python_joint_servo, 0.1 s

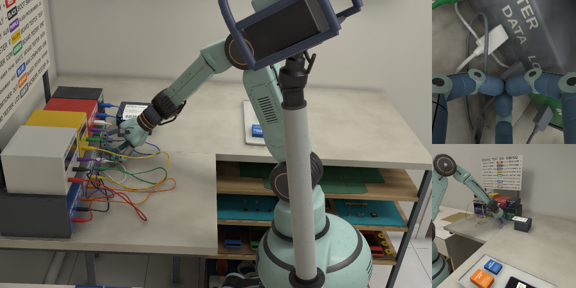R joints 12 9 118 91 25 -51, 549 -10 879, 66 28 -70, 63 -71 31, 4, tips 0 -9 132, 9 5 131, -9 5 132. Torso joints 114. Base. Camera -117 1117 1683, 24 -83 -51, -95 -31 6
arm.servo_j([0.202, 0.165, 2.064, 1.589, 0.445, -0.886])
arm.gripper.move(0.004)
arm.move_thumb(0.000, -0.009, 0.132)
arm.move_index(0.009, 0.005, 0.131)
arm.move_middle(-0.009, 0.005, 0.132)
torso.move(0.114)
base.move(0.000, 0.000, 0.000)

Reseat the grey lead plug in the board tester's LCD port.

arm.servo_j([0.200, 0.163, 2.066, 1.589, 0.443, -0.886])
arm.gripper.move(0.000)
arm.move_thumb(0.000, -0.006, 0.130)
arm.move_index(0.006, 0.003, 0.129)
arm.move_middle(-0.004, 0.002, 0.128)
